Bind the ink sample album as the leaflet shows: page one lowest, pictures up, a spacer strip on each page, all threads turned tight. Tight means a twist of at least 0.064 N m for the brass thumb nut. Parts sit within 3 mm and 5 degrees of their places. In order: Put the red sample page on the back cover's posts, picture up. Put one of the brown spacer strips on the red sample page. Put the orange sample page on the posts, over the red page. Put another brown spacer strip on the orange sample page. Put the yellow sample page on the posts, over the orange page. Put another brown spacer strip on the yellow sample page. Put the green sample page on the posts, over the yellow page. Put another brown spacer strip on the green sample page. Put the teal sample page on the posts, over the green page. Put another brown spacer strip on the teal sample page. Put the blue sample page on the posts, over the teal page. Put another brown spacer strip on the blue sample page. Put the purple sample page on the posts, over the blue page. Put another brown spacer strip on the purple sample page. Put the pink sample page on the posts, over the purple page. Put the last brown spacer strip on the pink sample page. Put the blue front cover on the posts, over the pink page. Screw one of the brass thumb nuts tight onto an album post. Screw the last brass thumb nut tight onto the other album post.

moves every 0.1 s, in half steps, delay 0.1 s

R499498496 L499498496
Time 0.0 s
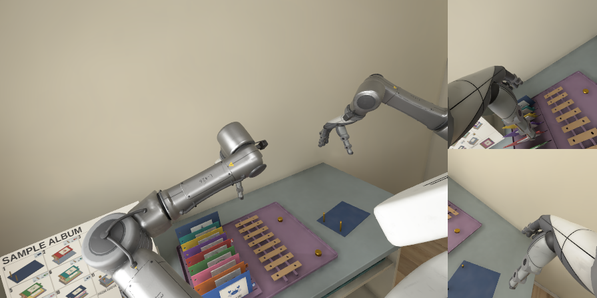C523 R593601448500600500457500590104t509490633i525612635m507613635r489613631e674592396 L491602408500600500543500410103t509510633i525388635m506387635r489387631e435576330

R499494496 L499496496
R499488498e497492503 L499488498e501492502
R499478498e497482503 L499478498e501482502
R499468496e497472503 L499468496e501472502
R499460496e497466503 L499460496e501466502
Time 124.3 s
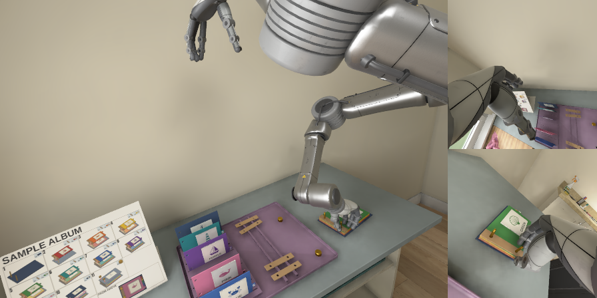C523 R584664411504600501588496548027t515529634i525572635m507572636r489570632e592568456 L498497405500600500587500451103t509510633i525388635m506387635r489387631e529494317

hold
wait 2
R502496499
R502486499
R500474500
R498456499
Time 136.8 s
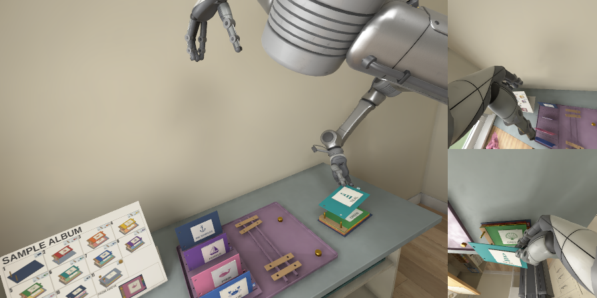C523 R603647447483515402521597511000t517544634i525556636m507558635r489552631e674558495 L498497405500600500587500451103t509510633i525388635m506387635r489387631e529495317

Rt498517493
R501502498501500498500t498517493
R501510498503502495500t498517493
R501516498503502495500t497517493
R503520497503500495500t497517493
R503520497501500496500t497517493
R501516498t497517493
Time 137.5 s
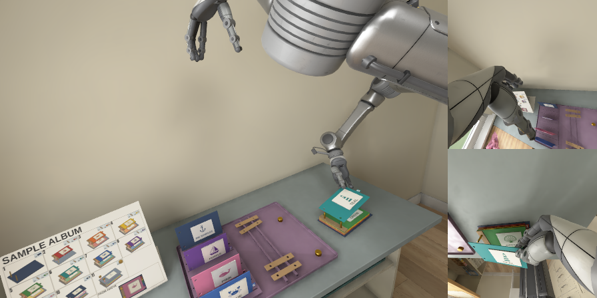C523 R603650447483517403525596512000t517544634i525556636m507558635r489552631e672559495 L498497405500600500587500451103t509510633i525388635m506387635r489387631e529495317

R501514498t497517493
R501514496t497517493
R501516496t497517493
R501518498t497517493
R499518498t497517493
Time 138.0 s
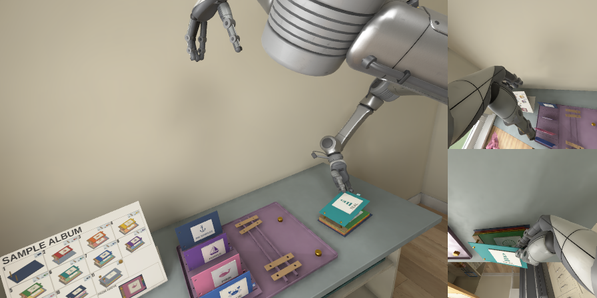C523 R603655447483517403526596512000t517544634i525556636m507558635r489552631e671563494 L498497405500600500587500451103t509510633i525388635m506387635r489387631e529495317

R499514498t497517493
R501508498t497517493
R501502498t497517493
Rt497517493
Rt497517493
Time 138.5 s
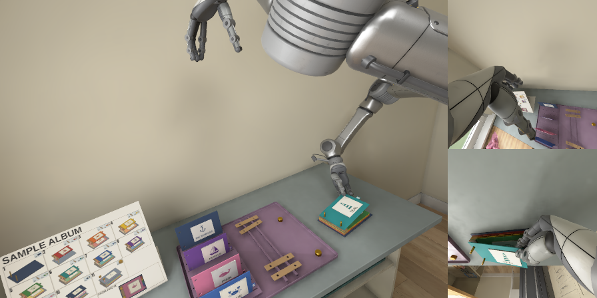C523 R603659447483517403526596512000t517544634i525556636m507558635r489552631e670565494 L498497405500600500587500451103t509510633i525388635m506387635r489387631e529495317

Rt497517493
Rt498509497i499494498m500497499
Rt500501500i500499500m500499500
Rt500499500i500501500m500501500r500501500
hold
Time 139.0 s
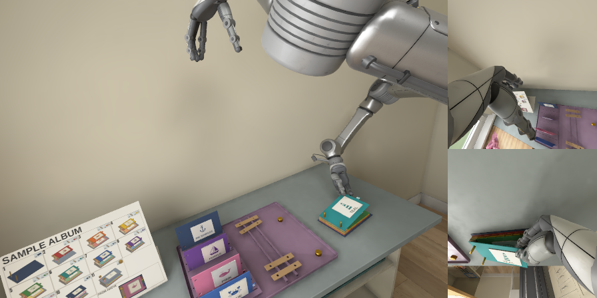C523 R603659447483517403526596512000t517543634i525556636m507558635r489552631e670565494 L498497405500600500587500451103t509510633i525388635m506387635r489387631e529495317

Rt500500499i500501499m500501499r500502500
Rt500499500i500501500m500501500r500502500
Rt499495500i500505500m500505500r500505500
Rt499491500i499510500m500508500r500508500
Rt498490500i500512499m500510500r500513500
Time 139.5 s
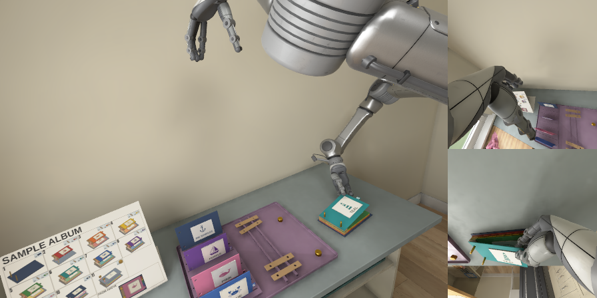C523 R603659447483517403526596512004t517540634i525559636m507561635r489555631e670565494 L498497405500600500587500451103t509510633i525388635m506387635r489387631e529495317

Ri500508500r500509499
Rr500510500
hold
R501498498502500499500
R501498496r500501500
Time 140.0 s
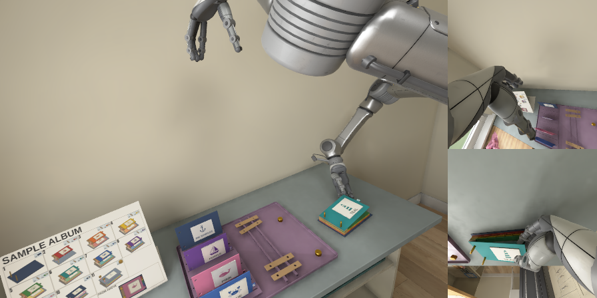C523 R603659447483517403526596512025t515530634i525571636m507571635r489571631e670565494 L498497405500600500587500451103t509510633i525388635m506387635r489387631e529495317

R500496494505498496500
R500496492509498493500
R499494490514496490500
R497494488519496486500e466474504
R496494487524494483500e451466504
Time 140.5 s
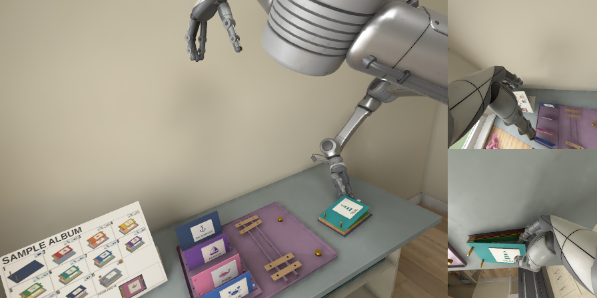C523 R603659446486524404530594519025t515530634i525571636m507571635r489572631e668563494 L498497405500600500587500451103t509510633i525388635m506387635r489387631e529495317

R499494488526492482500
R505494488526492482500
R516496489525492485500
R526496490519492493500
R533496493513492502500
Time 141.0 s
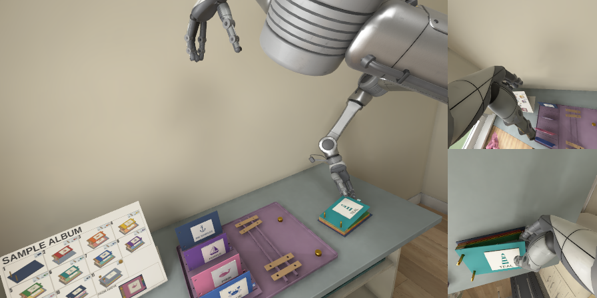C523 R604659444496546411541582540025t515530634i525571636m507571635r489572631e658554495 L498497405500600500587500451103t509510633i525388635m506387635r489387631e529494317

R536492494508494512500
R532482495502494522500
R521466494501494525500
R503446489501496518500
R474442476508492512500
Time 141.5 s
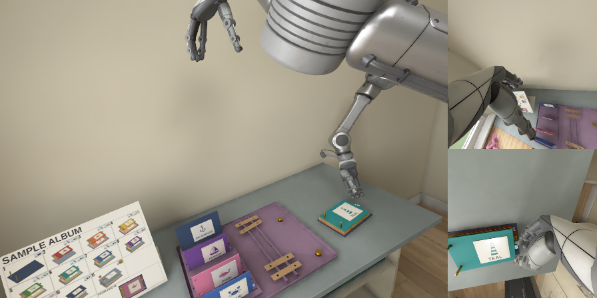C523 R612655443494551414528583548025t515530634i525571636m507571635r489572631e668548496 L498497405500600500587500451103t509510633i525388635m506387635r489387631e529494317

R443456460519488507500e435470500
R415474443529482506500e380482495
R398488433535480507500
R390496427538478508500
R389500426540478509500
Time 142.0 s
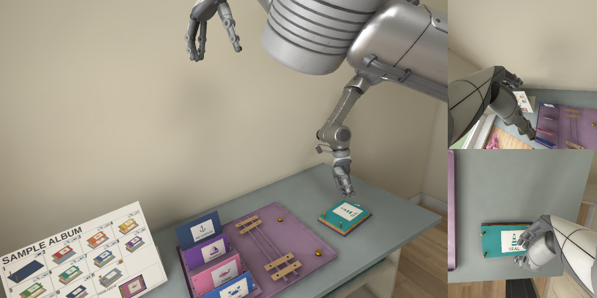C523 R596646433499566425513575565025t515530634i525571636m507571635r489572631e649541494 L497497405500600500587500451103t509510633i525388635m506387635r489387631e529494317

R389500426540478509500
R389500426540478509500e326498406
R391500423540478509500e335496389
R391500423540478509500e353500378
R391502423540478509500e368504365
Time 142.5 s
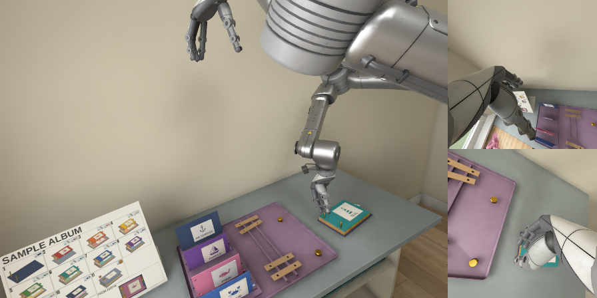C523 R567648415505588452492548587025t515530634i525571636m507571635r489572631e605540473 L498497405500600500587500451103t509510633i525388635m506387635r489387631e529494317

R393502424540478509500
R395504424540478509500
R396506428538478510500
R409514437534482509500
R432528451527486507500
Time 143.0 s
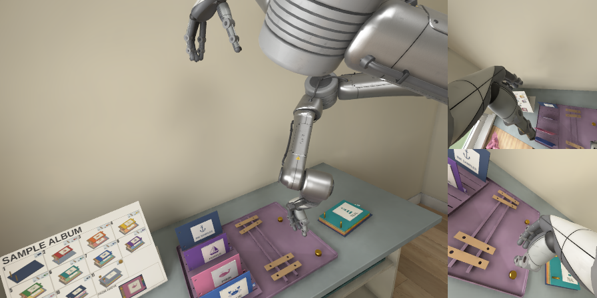C523 R538649396504599487470514594025t515530634i525571636m507571635r489572631e577542436 L497497405500600500587500451103t509510633i525388635m506387635r489387631e529494317

R458534468516490506500
R482532487507496504500
R498524499
R504512501501500502500
R504502501
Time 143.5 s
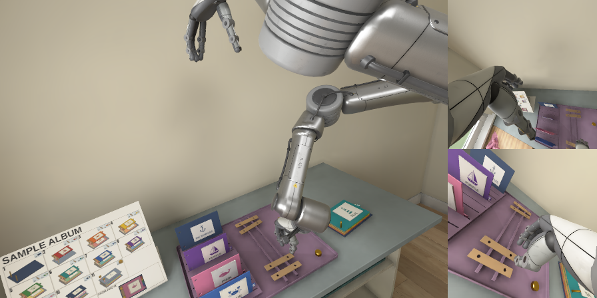C523 R527657389501600501463500593025t515530634i525571636m507571635r489572631e572550419 L497497405500600500587500451103t509510633i525388635m506387635r489387631e529494317

hold
hold
hold
hold
R504498505
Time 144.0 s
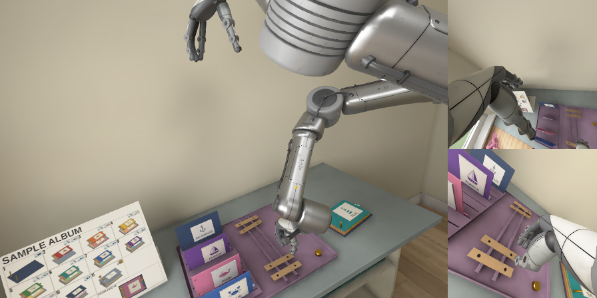C523 R527657389500600501463499593025t515530634i525571636m507571635r489572631e572550419 L497497404500600500587500451103t509510633i525388635m506387635r489387631e529494317

hold
hold
hold
R504508501
R504520501
R504532501
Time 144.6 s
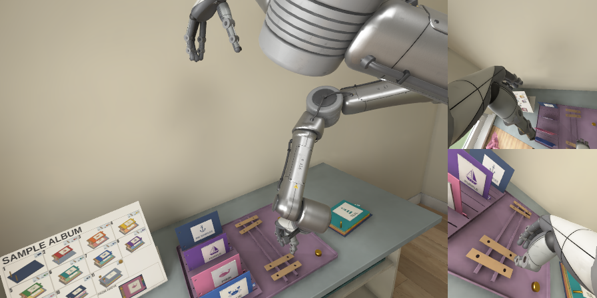C523 R528658390500600501463500593025t515530634i525571636m507571635r489572631e572551419 L497497405500600500587500451103t509510633i525388635m506387635r489387631e529494317

R504538501498500501500
R504536501
R504528501
R502518501
R502510499
